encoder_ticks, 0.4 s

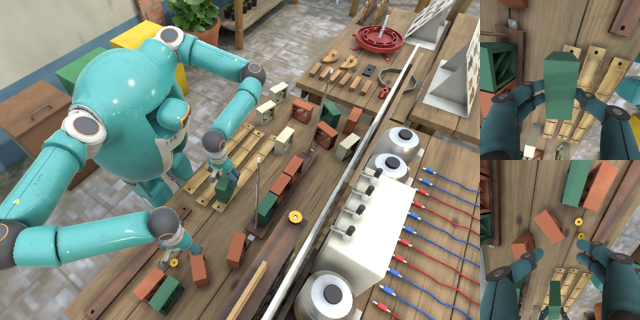R joints 64 93 -64 120 -82 75 34, 349 -347 232, -4 8 -100, -99 -13 3, 50, tips 0 -34 145, 12 33 146, -12 33 146. L joints 87 22 -80 103 -103 90 -83, 343 -40 174, 6 9 -99, -100 3 -6, 38, tips 0 28 145, 12 -27 146, -12 -27 146. Torso joints 485. Base. Camera 636 -539 1049, -25 55 -80, 92 39 -3
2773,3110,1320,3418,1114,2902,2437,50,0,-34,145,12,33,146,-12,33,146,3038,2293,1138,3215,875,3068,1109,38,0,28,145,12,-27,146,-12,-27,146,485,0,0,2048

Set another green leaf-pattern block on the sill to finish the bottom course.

2773,3109,1320,3418,1113,2902,2438,50,0,-34,145,12,33,146,-12,33,146,3021,2509,1173,3316,903,3076,953,23,0,7,137,12,-10,141,-12,-9,141,485,0,0,2048
